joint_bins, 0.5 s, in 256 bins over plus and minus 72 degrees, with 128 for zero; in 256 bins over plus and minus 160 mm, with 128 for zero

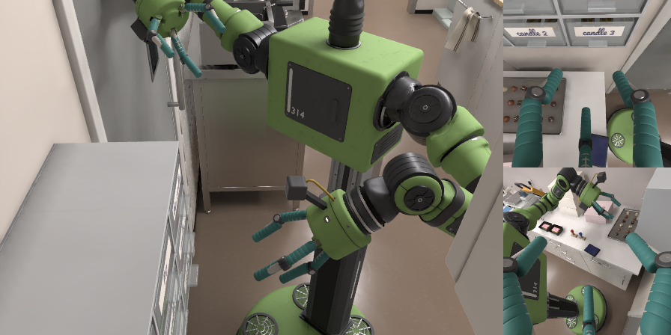R joints -2 112 33 124 -7 50 -69, 336 -107 246, 13 91 -38, 96 -1 28, 102. L joints 43 64 -20 131 -99 70 37, 475 181 60, 58 -53 -61, -42 -84 34, 72. Torso joints 892. Camera 795 444 574, -57 -53 -63, -68 73 0

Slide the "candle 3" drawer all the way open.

128 128 128 129 128 127 128 255 134 117 120 123 122 132 133 179 128
